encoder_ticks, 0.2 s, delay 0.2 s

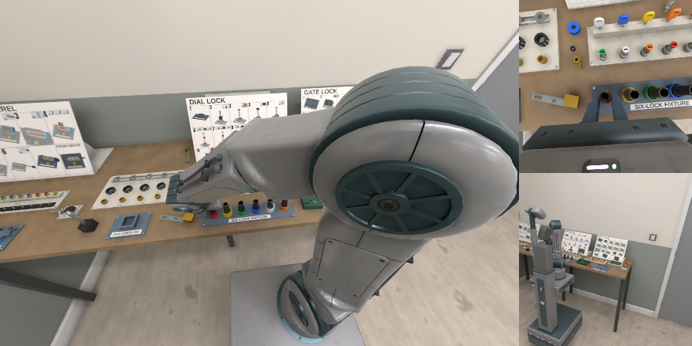R joints -20 2 36 132 -36 38 83, 338 271 65, 42 0 -91, 1 -100 0, 21. Torso joints 400. Base. Head -7 46. Camera 3 140 562, 69 -8 -72, -11 -99 0
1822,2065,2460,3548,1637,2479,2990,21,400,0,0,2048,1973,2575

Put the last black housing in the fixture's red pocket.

1821,2077,2459,3553,1624,2472,3003,0,399,0,0,2048,1974,2575
